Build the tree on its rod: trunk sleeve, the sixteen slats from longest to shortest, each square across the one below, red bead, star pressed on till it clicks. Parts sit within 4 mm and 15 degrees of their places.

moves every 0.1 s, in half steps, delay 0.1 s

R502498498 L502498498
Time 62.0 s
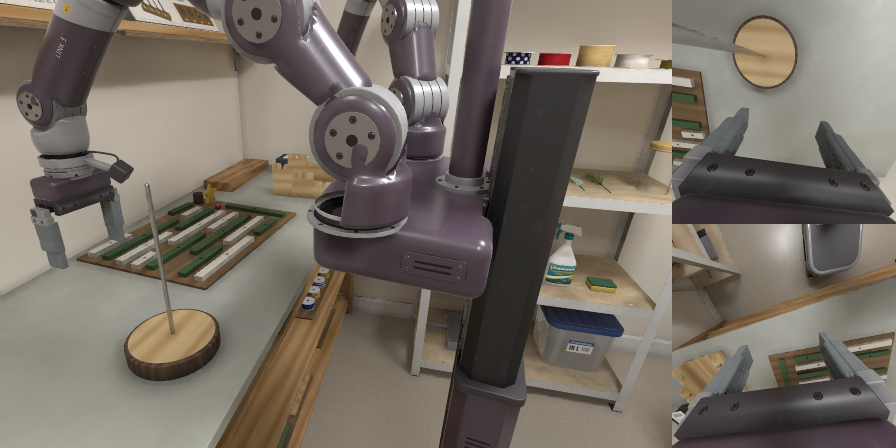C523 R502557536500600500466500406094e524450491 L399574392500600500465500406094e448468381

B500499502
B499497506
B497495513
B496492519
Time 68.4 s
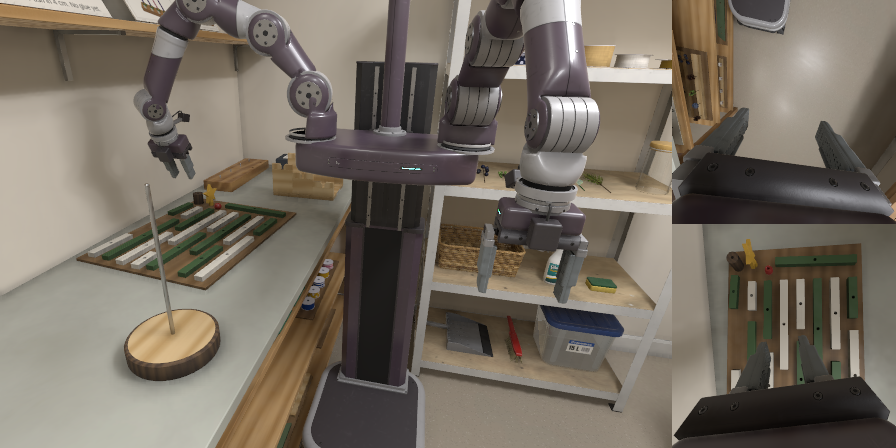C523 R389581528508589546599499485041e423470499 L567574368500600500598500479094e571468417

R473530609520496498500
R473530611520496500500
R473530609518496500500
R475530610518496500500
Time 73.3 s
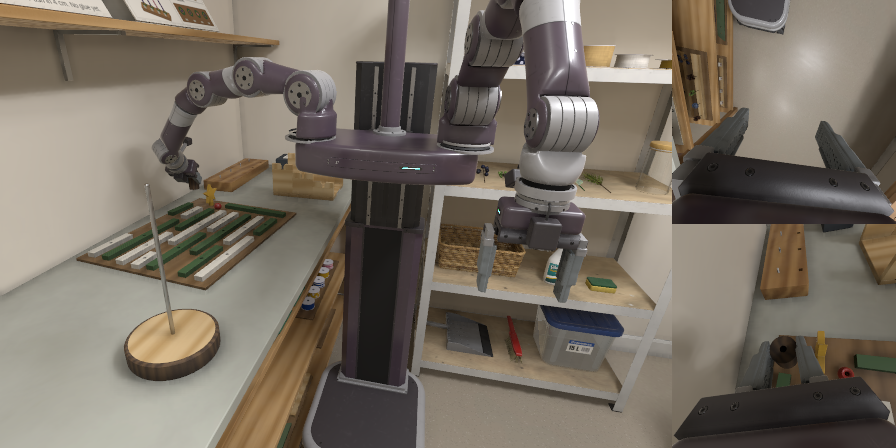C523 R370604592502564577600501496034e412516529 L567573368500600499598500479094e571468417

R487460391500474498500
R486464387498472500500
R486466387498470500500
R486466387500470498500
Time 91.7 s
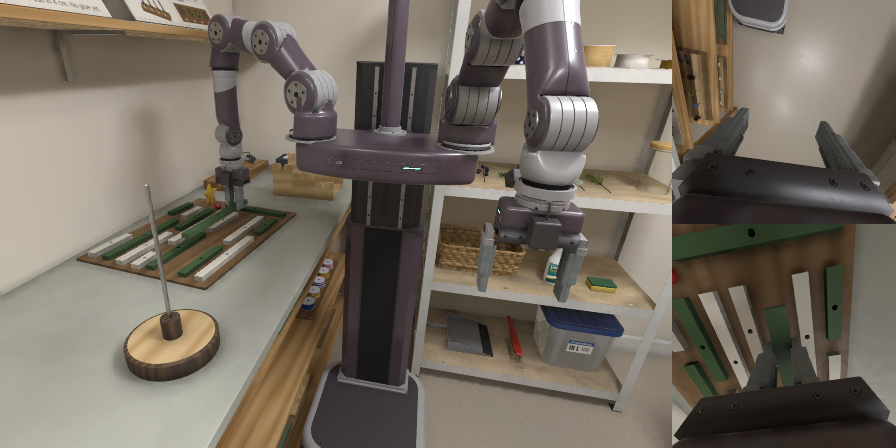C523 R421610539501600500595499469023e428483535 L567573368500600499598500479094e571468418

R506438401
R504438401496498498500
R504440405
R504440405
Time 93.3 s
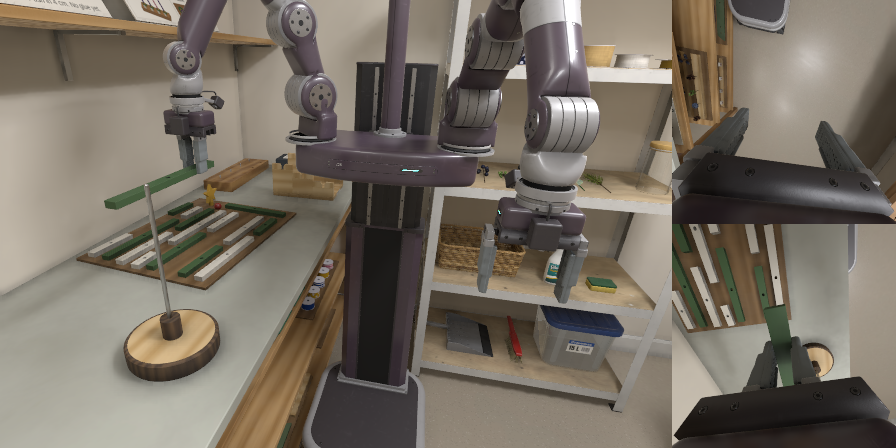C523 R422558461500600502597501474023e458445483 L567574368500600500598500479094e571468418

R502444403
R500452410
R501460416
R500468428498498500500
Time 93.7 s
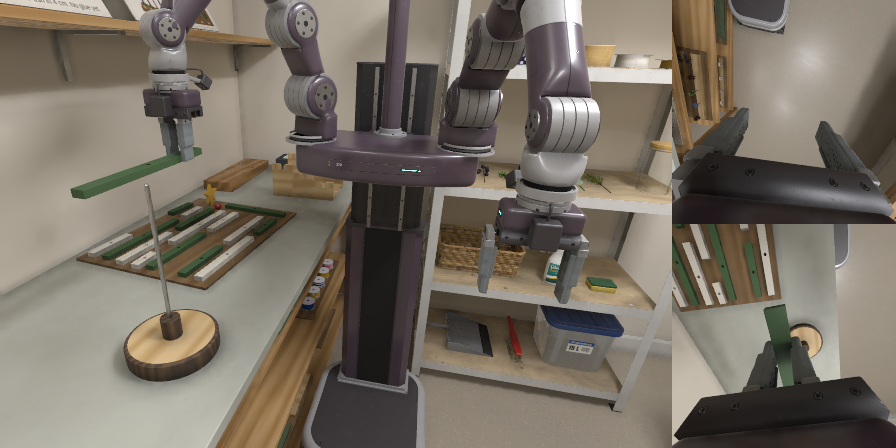C523 R422546441500600502597500475023e461445477 L567574368500600500598500479094e571468418

R501478440
R500486452
R501494466
R500498480
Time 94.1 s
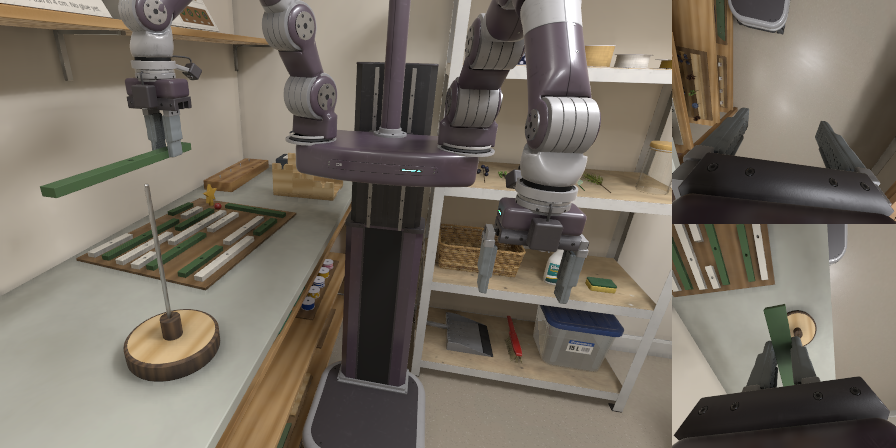C523 R422542428500600502597500476023e461447472 L567574368500600500598500479094e571468418

R501498492
hold
hold
R500498502
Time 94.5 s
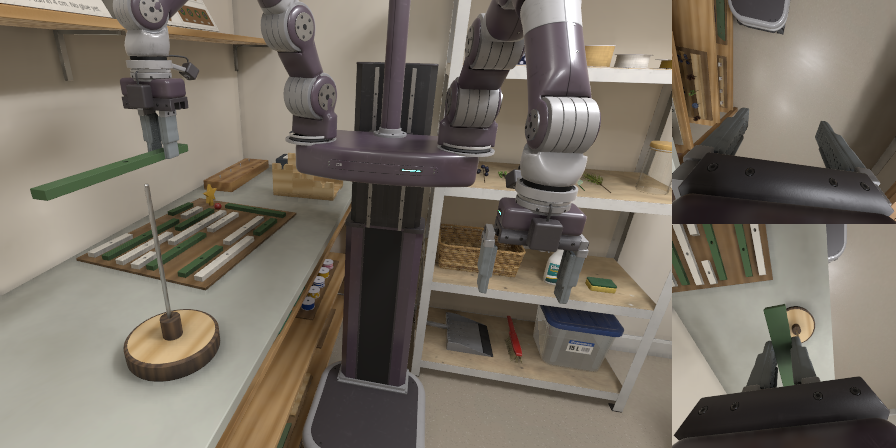C523 R422542425500600501597500476023e460448470 L567574368500600500598500479094e571468418

hold
B504500500
B514500500
B529501500
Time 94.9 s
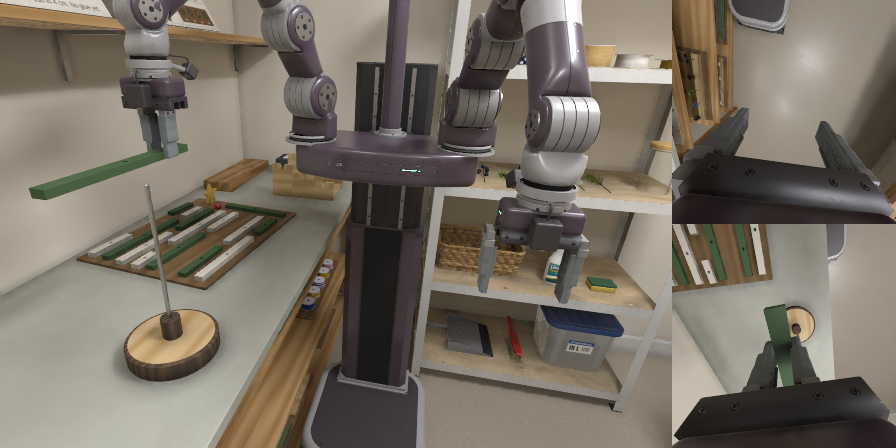C523 R422542425500600501597500476023e460448469 L567573367500600499598500479094e571468417

B541501500
B549501500
B549501500
B545501500
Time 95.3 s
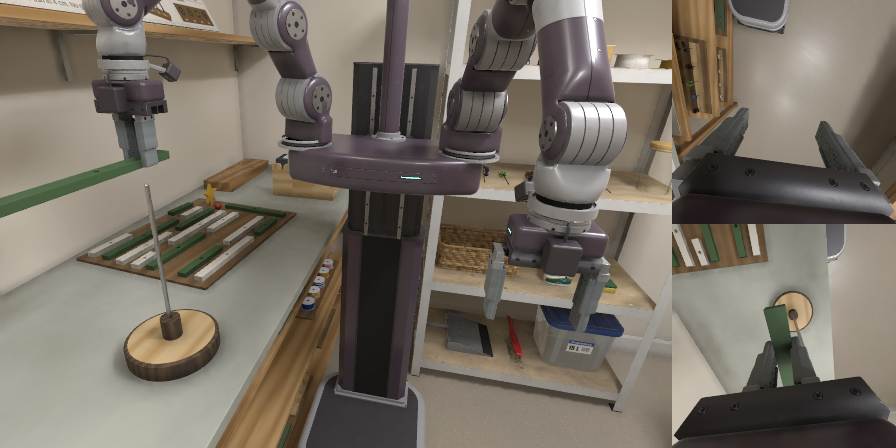C523 R418542407500600501597500476023e457448454 L563574349500600500598500479094e568468402

B534501500
B519501500
hold
hold
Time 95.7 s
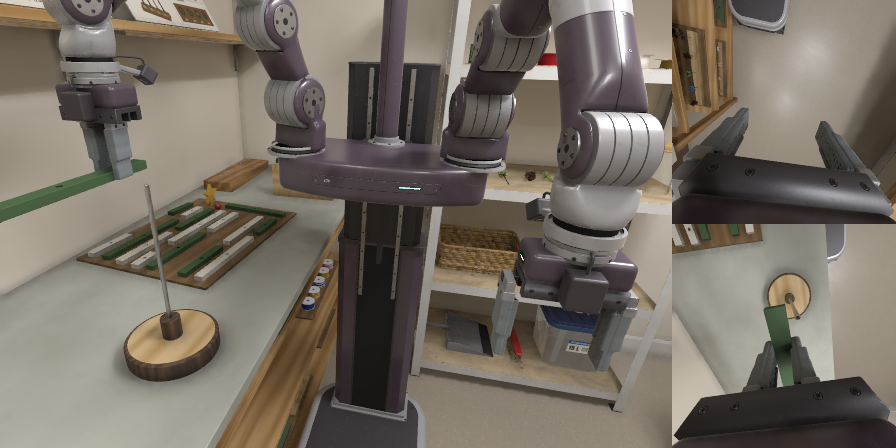C523 R416542394500600502597500476023e455448441 L561574337500600500598500479094e566467389

hold
hold
hold
hold
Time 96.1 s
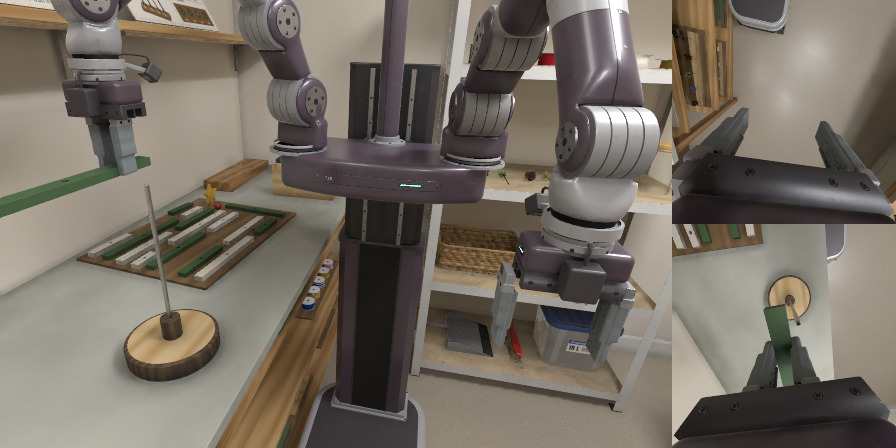C523 R416542396500600501597500476023e454448440 L561573339500600500598500479094e566468388

hold
hold
hold
hold
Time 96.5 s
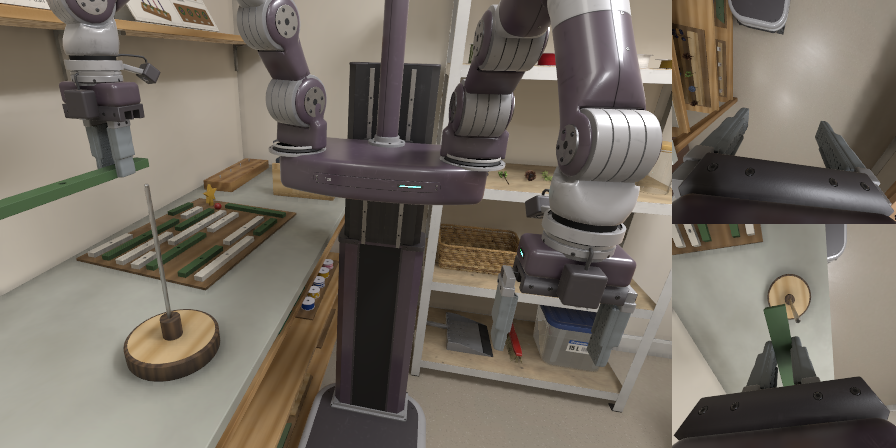C523 R416542396500600501597500476023e454448440 L561574338500600500598500479094e566468388

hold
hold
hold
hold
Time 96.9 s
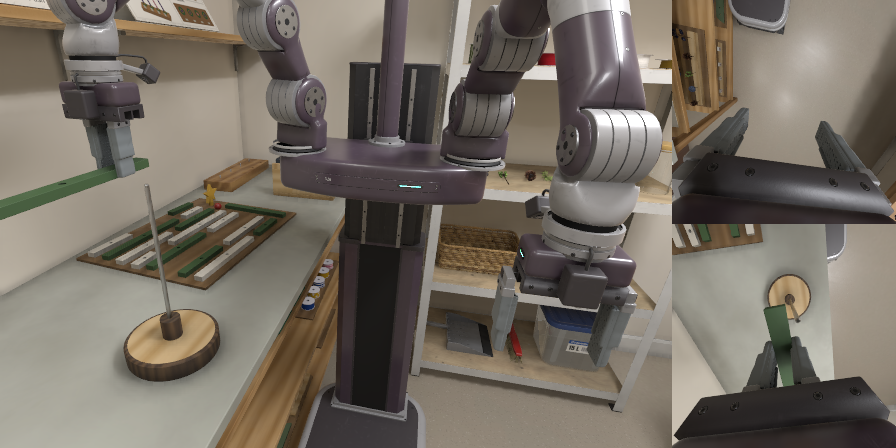C523 R416542395500600501597500476023e454448440 L561574338500600500598500479094e566468388

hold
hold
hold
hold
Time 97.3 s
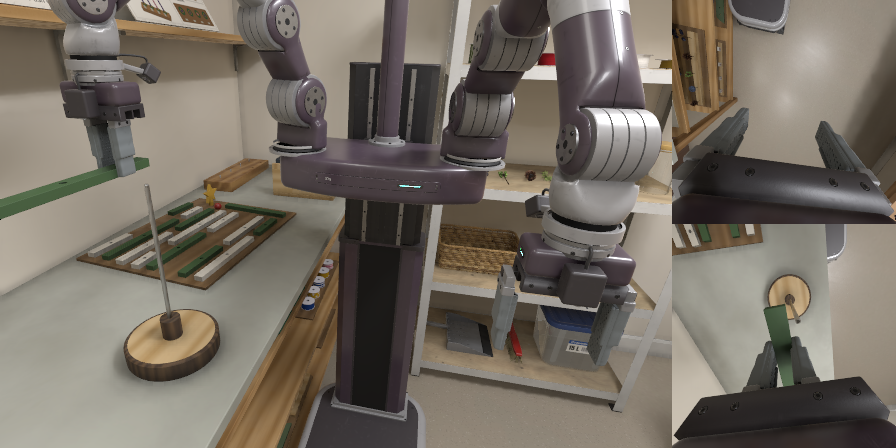C523 R416542396500600501597500476023e454448440 L561574338500600500598500479094e566468388

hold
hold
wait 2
R512500521
R522500540
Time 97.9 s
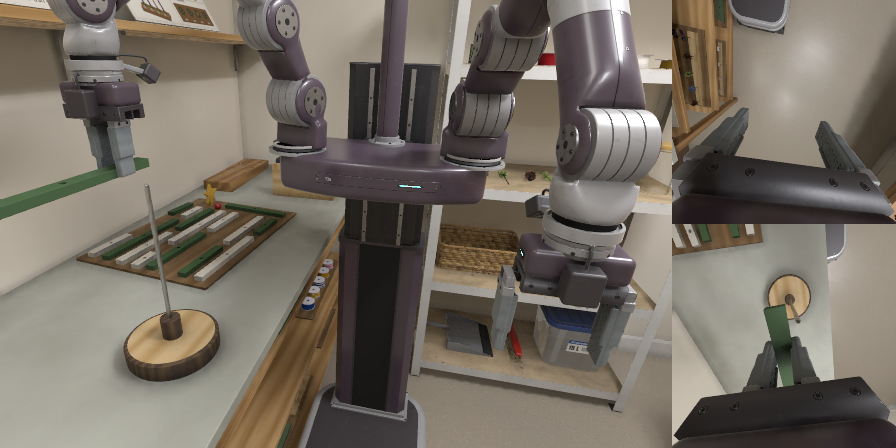C523 R416542396500600501597500476023e454448440 L561574338500600500598500479094e566468388

R531500560
R536502571
R539504575
R536502573
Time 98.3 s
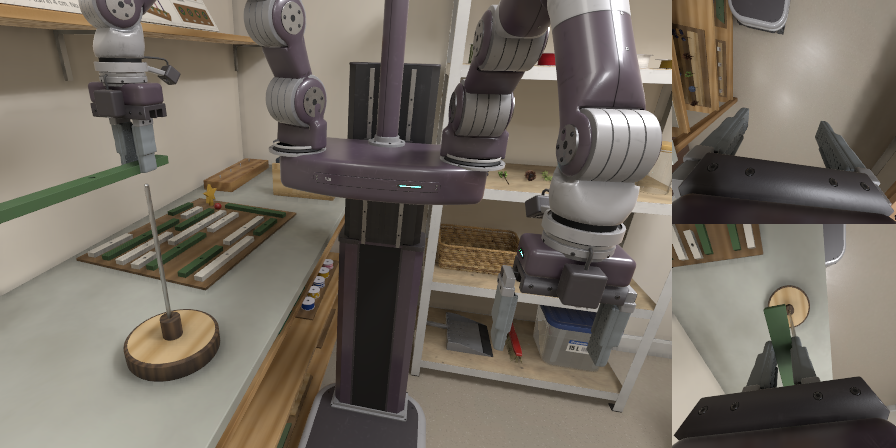C523 R422543406500600500597500476023e459444448 L561574338500600500598500479094e566468388

R536504571
R534506565
R522508544
R512510525
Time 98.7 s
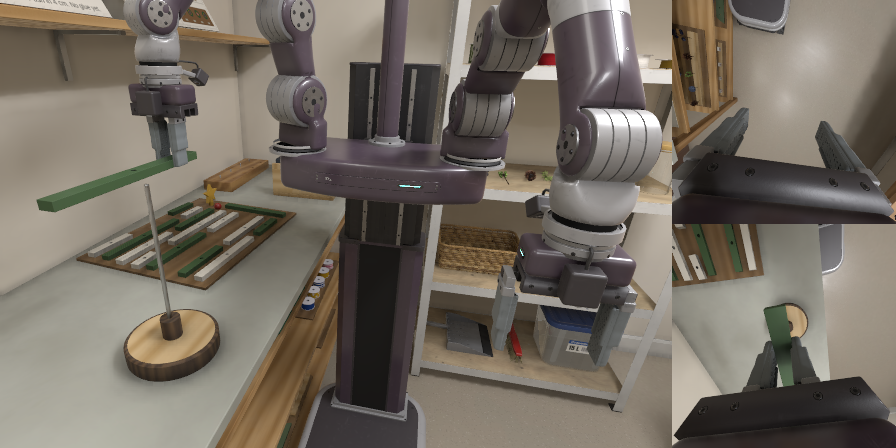C523 R429544420500600500597500476023e466441457 L561574338500600500598500479094e566468388

hold
hold
hold
hold
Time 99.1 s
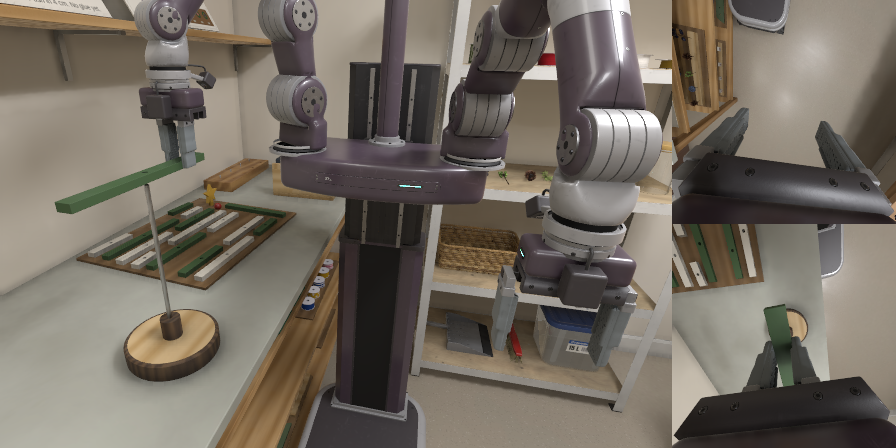C523 R430545423500600501597500476023e467441458 L561574338500600500598500479094e566468388

R502498504
hold
hold
R500500504
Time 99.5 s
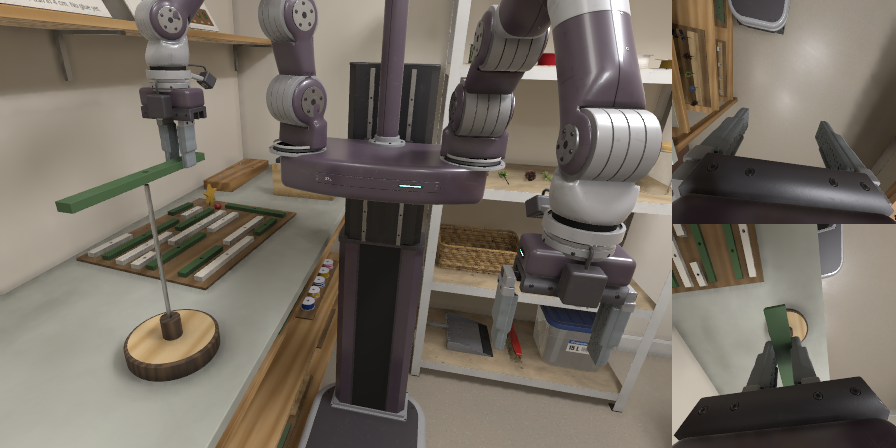C523 R430545423500600501597500476023e467440458 L561574338500600500598500479094e566468388

hold
hold
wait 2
R502500500
R502504498
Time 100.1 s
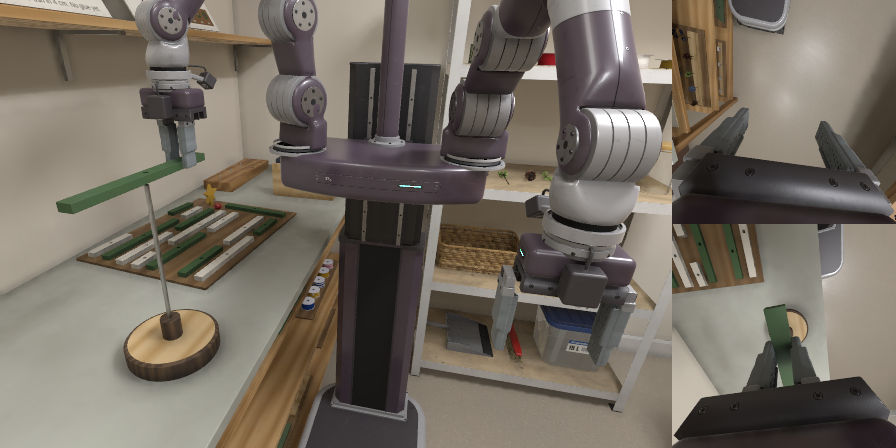C523 R430546424500600501597500476023e467440458 L561574338500600500598500479094e566468388

R500510500
R500512502
R500510502
hold
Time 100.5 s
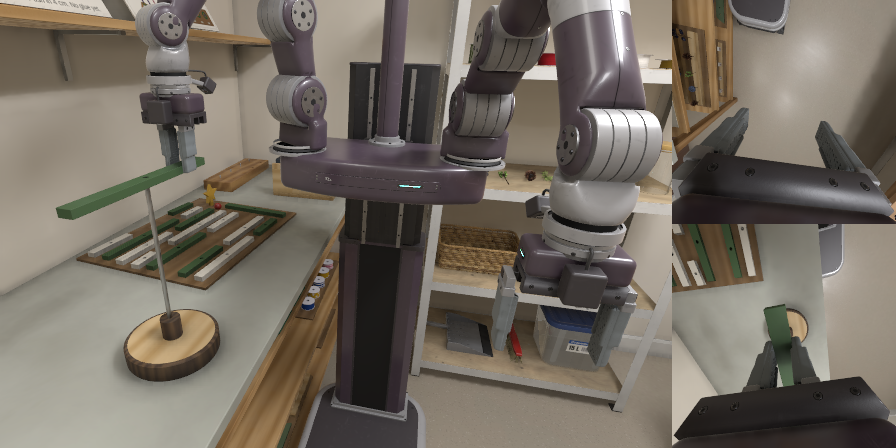C523 R430548423500600501597500476023e466441457 L561574338500600500598500479094e566468388

hold
hold
R502518504
R502540504
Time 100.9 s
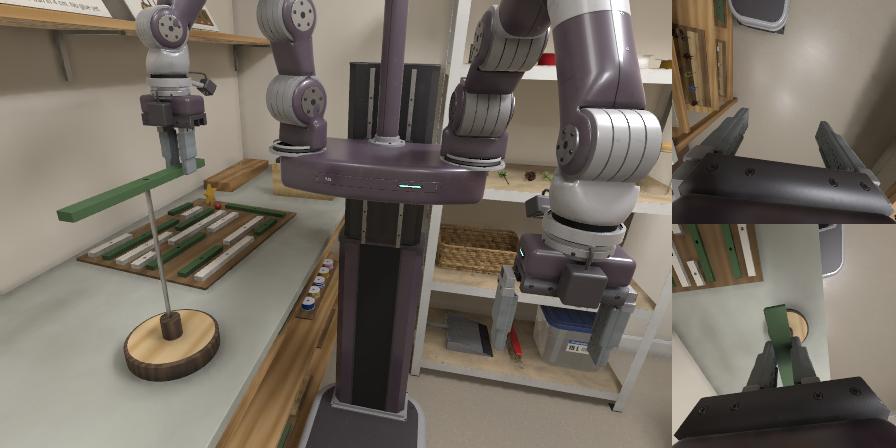C523 R430548423500600501597500476023e465441456 L561574338500600500598500479094e566468388

R500564504
R500580502
R500592502
R500594502
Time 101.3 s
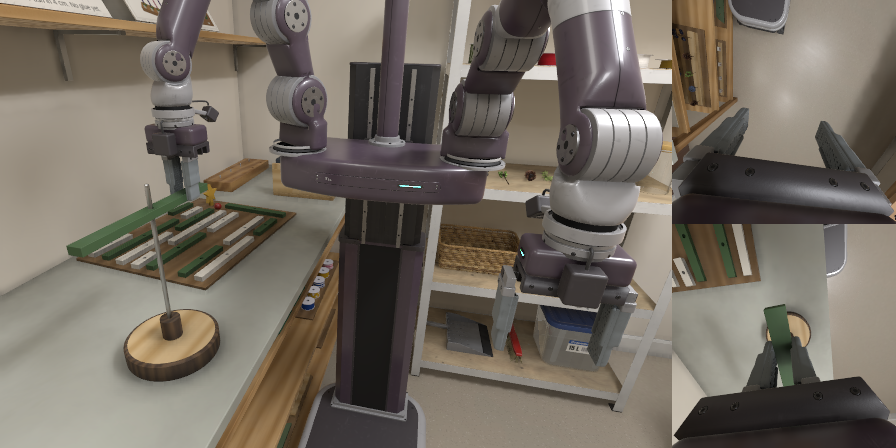C523 R430563423501600501597499476023e458445449 L561574338500600500598500479094e566468388

R500594504
R502594504
R502594502
R502592502
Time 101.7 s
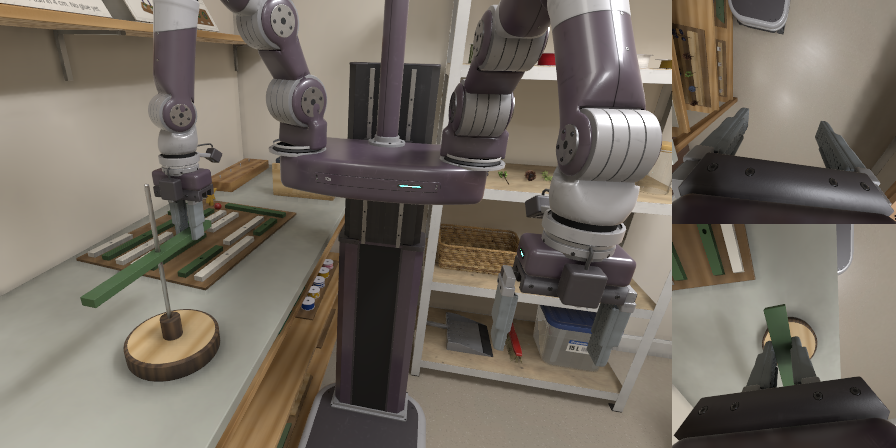C523 R430583423501600501597499476023e444456437 L561574338500600500598500479094e566468388

R502592502
R502592502
R500582504
R500568504
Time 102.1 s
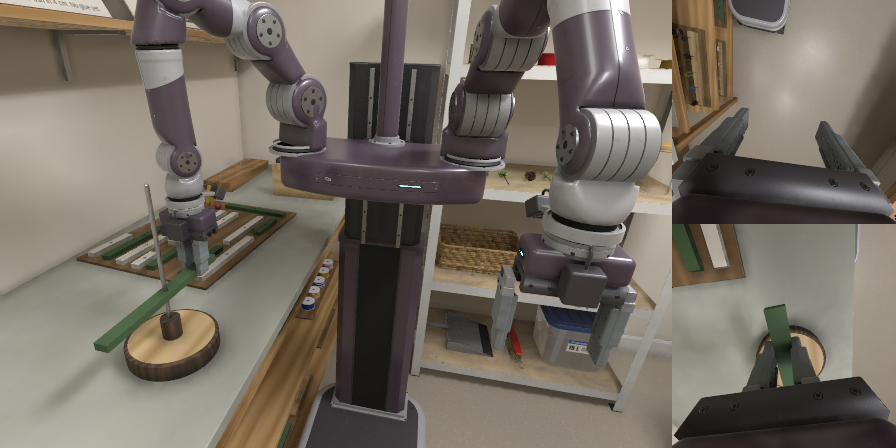C523 R431602423501600501597499476023e434473426 L561574338500600500598500479094e566468388

R502546504
R502526504500500500515
R502510504
hold
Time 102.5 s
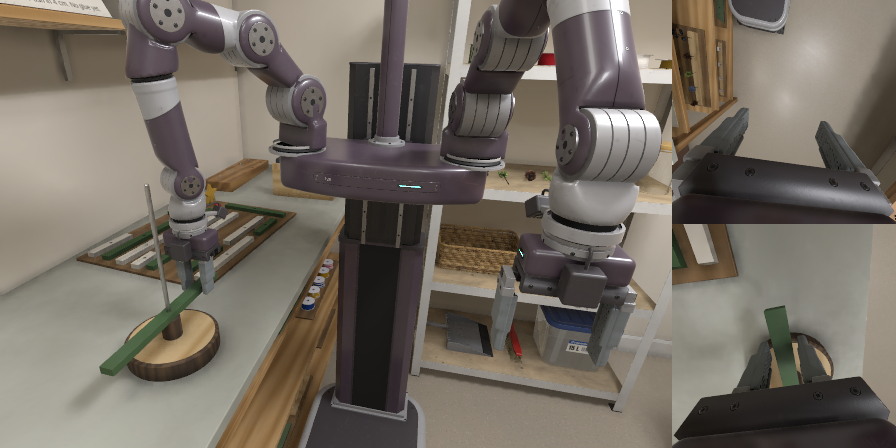C523 R431611424501600501597499476038e429483422 L561574338500600500598500479094e566468388

R502498500
R502494502
R503478510
R504458522
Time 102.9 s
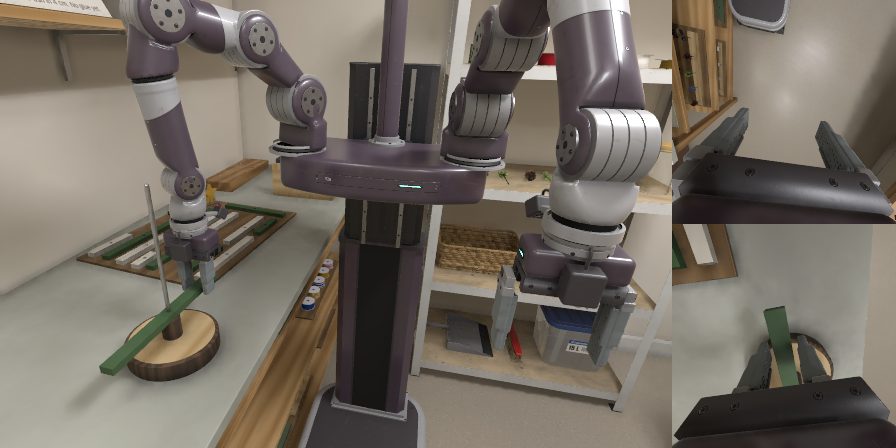C523 R431611424501600501597499476038e429484422 L561574338500600500598500479094e566468388

R496438545
R484434570
R465460589500502500500
R450494601
